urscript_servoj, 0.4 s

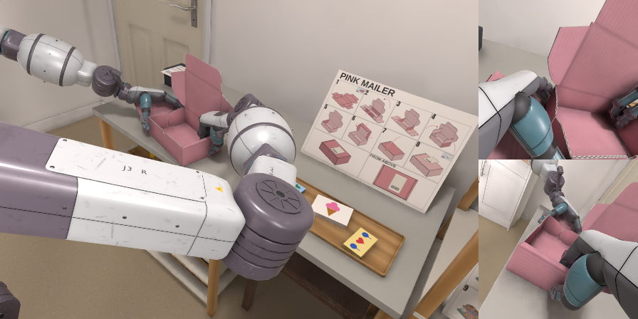R joints 92 43 -77 88 109 -46 -53, 760 -76 37, 4 21 -98, 18 96 21, 7, tips 21 41 152, 29 68 154, 6 68 153. L joints 95 55 -95 94 137 -8 1, 773 135 35, -5 -82 -57, -100 6 0, 119, tips 22 26 145, 30 -142 147, 6 -142 148. Torso joints 417. Base. Camera 135 -665 641, 64 47 -60, 64 -76 9
servoj([1.6020, 0.7547, -1.3502, 1.5322, 1.8944, -0.8091, -0.9257]) # right
rq_move(240) # right
set_thumb([0.021, 0.041, 0.152]) # right
set_index([0.029, 0.068, 0.154]) # right
set_middle([0.006, 0.068, 0.153]) # right
servoj([1.6522, 0.9611, -1.6613, 1.6376, 2.3837, -0.1391, 0.0096]) # left
rq_move(0) # left
set_thumb([0.022, 0.026, 0.145]) # left
set_index([0.030, -0.142, 0.147]) # left
set_middle([0.006, -0.142, 0.148]) # left
set_torso([0.417])
set_base([0.000, 0.000, 0.0000])

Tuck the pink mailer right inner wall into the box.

servoj([1.5972, 0.7140, -1.3187, 1.4565, 1.9562, -0.8960, -1.0445]) # right
rq_move(255) # right
set_thumb([0.024, 0.061, 0.145]) # right
set_index([0.029, 0.052, 0.147]) # right
set_middle([0.007, 0.057, 0.146]) # right
servoj([1.7526, 0.9740, -1.8192, 1.7042, 2.3804, 0.0027, 0.0901]) # left
set_thumb([0.021, 0.020, 0.147]) # left
set_index([0.031, -0.132, 0.150]) # left
